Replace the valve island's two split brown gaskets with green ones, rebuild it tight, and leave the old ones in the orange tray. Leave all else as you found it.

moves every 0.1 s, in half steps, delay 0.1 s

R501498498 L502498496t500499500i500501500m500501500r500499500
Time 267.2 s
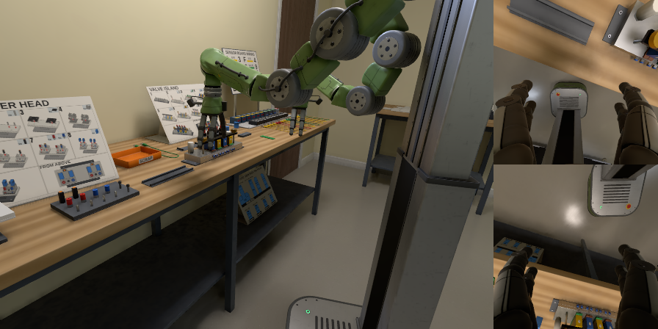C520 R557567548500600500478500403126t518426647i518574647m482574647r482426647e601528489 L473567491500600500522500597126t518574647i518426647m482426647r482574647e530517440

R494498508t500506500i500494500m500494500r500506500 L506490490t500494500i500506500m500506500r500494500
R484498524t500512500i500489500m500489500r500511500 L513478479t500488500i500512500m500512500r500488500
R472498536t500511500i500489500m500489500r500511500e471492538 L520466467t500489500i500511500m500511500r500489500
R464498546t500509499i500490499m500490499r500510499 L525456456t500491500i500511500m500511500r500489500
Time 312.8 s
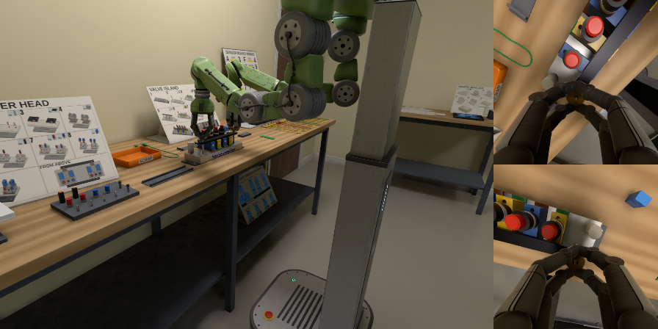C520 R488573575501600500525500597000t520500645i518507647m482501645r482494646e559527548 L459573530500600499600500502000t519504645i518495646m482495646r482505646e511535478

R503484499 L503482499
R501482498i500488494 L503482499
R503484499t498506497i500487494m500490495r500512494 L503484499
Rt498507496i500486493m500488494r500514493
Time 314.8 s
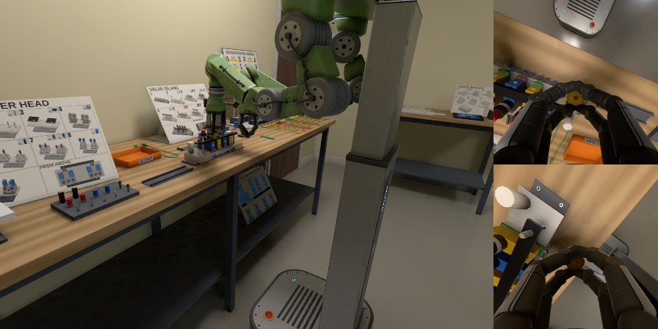C520 R506580563500600500600500496000t520499645i518507646m482501645r482494646e574540541 L474570520500600501470501405000t519504645i518495646m482495646r482505646e524531467

R515560489500576500500 L523536486500610500500
R507548494500556500500 L518538488500608500500
R503536497500530500500 L515540491500608500500
R503528499500512500500 L512546492500610500500
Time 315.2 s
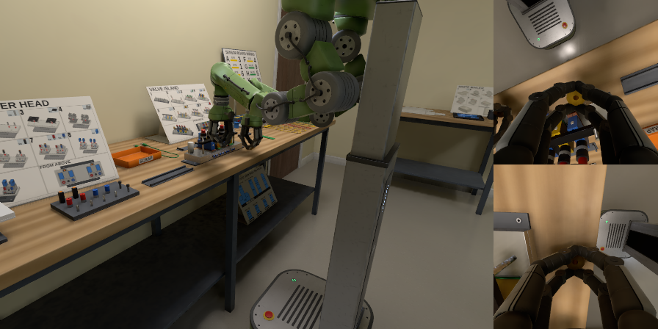C520 R508591561500600500587500451000t520499645i518507646m482501645r482494646e579548539 L478577518500600500415500448000t519504645i518495646m482495646r482505646e528533462

R501522498 L509546495500610500500
R503516499t499505497i500487493m500490494r500513493 L506544496500600500500
R503508499t499494500i500499497m500503498r500501497 L503540499502586501500
Rt499481502i500513500m500518501r500486500 L503534499502564501500
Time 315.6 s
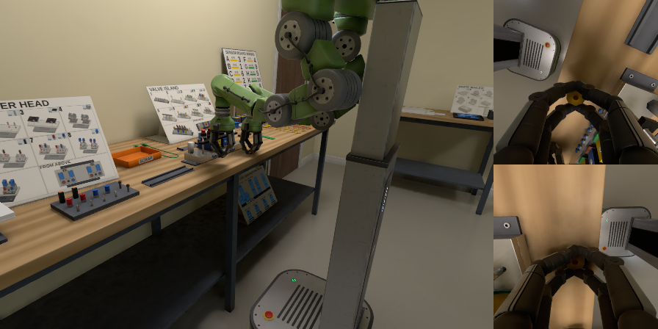C520 R509597561500600500584500446000t520498645i518506646m482501645r482494646e580551539 L480588517501600500405501532000t519504645i518495646m482495646r482505646e530534460

Rt499478502i500518501m500523502r500482501 L503530499500536500500
Rt498480501i500519501m500523502r500481501 L503526499499516502500
Rt499491500i500510501m500512501r500490501 L501522498
Rt499498500i500503500m500503500r500497500 L501516498502500501500t499493497i500512494m500512494r500488494
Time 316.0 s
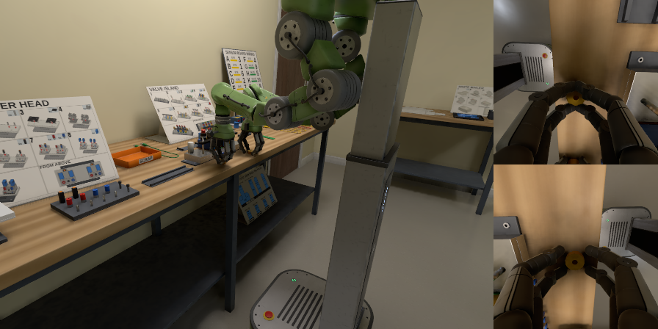C520 R509597561500600500584500446034t519474647i518524646m482524646r482476646e580552539 L480595517500600499416501554000t519504645i518495646m482495646r482505646e531536460

Rt500502500 Lt499505500i500499498m500500498r500500498
Rr500501500 Lt499517501i500485500m500485500r500515500
Rt500501500 Lt499520501i500480501m500481501r500519501
L500500500t499518500i500480501m500480501r500520501
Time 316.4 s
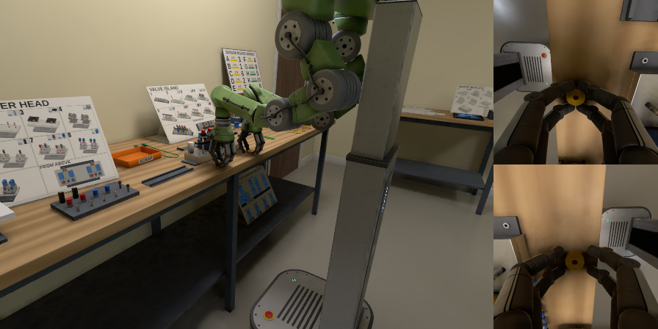C520 R509597561500600500584500446035t518475647i518525646m482526647r482474647e580552538 L480597517501600500416500554003t519510646i518491645m482492645r482509645e531537459

Lt500507500i500489501m500489501r500510501
Lt500501500i500497500m500496500r500503500e499552502
Li500501500m500501500
Lm500501500
hold
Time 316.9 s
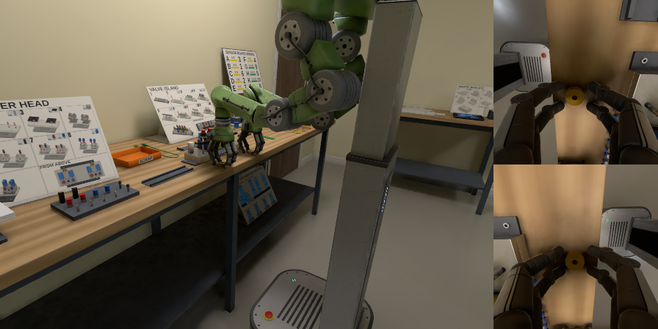C520 R509597561500600500584500446035t518475647i518525646m482525646r482475647e580552539 L480597517501600500416500554035t518525646i518474647m482475647r482526647e531537460

hold
R500490500 L503490499
R500478500 L503478499e500500500
R501460498t500505498i500493498m500493498r500507498 L503460499t500495499i500507498m500507498r500493498e499504502
R500440500t500501500i500499500m500499500r500501500e496486500 L501444498t500499500i500501500m500501500r500498500e496500505
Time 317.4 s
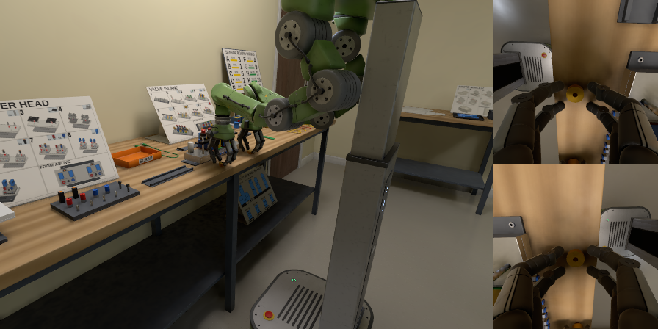C520 R508594561500600500584500446034t518475647i518525646m482525646r482475647e580551539 L480594517500600500416500554034t518525646i518475646m482475646r482525646e531537459

R491420505t500506499i500492498m500492498r500508498e490496504 L500428500t500494499i500509498m500508498r500492498e492492510
R479406513t500498501i500502501m500502501r500498501 L495416502t500502501i500498501m500498501r500502501
R462404523e472456510 L479414513e472478532
R452414532 L465422522
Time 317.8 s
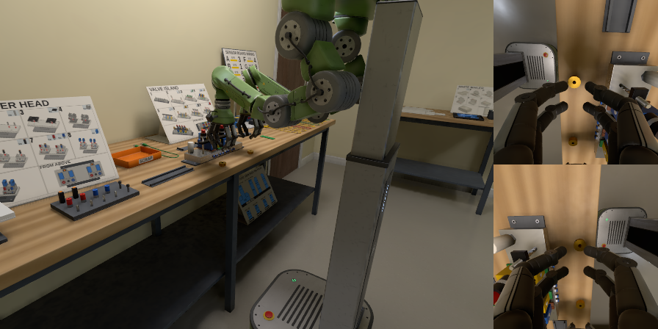C520 R506579562499600500584501446025t518479646i518520645m482520645r482480645e575545540 L479580517500600501416500554025t518521646i518481645m482480645r482520645e530535461

R441434538 L449436533t500501500e448476552
R439460538r500499500 L440450540e442476556
R446500536e450480522 L438462541e465488533
R457532530e465504516 L447480534
